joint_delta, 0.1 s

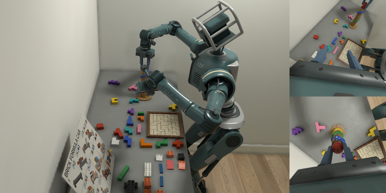R joints 112 55 -99 111 -75 94 168, 417 -238 226, 0 0 -100, -92 39 0, 33. L joints 83 77 -59 113 -59 74 -31, 419 235 306, 24 -66 -71, -94 -34 0, 62. Torso joints 342. Base. Camera 425 1712 1135, -1 -87 -50, -100 -1 3

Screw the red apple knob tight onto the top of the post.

R501498500498499503497515 B500500500
